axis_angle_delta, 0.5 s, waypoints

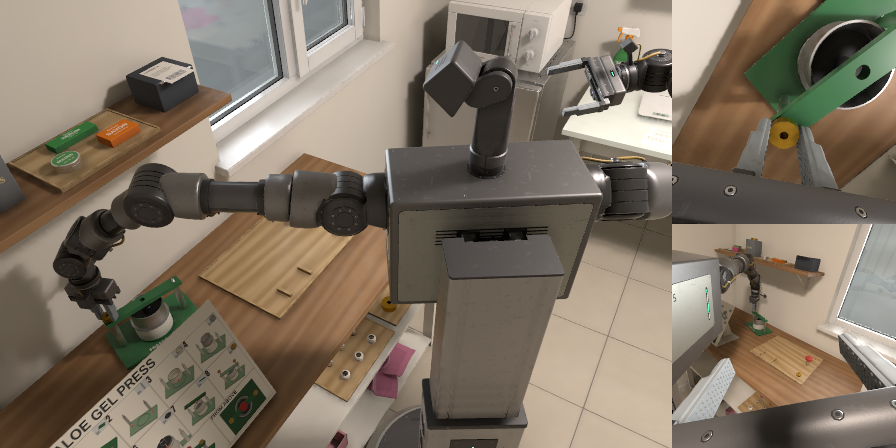R 374 -234 556, -4 99 -15, 92 10 38, 110. L 100 889 143, 0 0 -100, -16 -99 0, 29. Base. Camera -723 218 1156, 74 6 -66, 2 -100 -7

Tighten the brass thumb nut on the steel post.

right position: 0.0 -0.1 0.0
left position: -0.1 0.0 0.0; rotation: 0.00 0.00 -1.00 40.9; gripper: 2.1
base: 0.0 0.0 0.0
